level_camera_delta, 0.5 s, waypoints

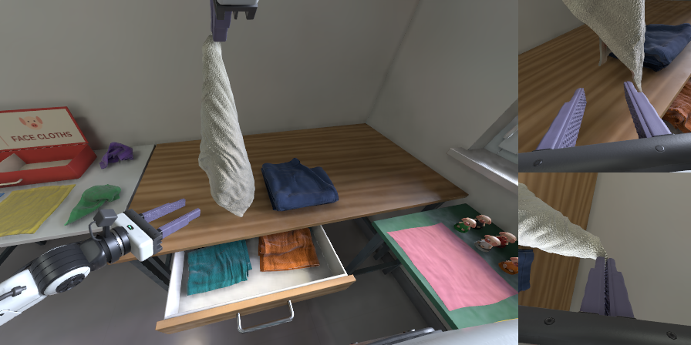R -73 18 407, -27 58 77, -20 -82 54, 2. L -212 425 312, 51 38 77, 83 0 -55, 56. Base. Head -12 42. Camera 1370, 0 67 74, 100 0 0

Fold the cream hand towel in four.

R500500500500500500498 L509507523500502500497 E501500
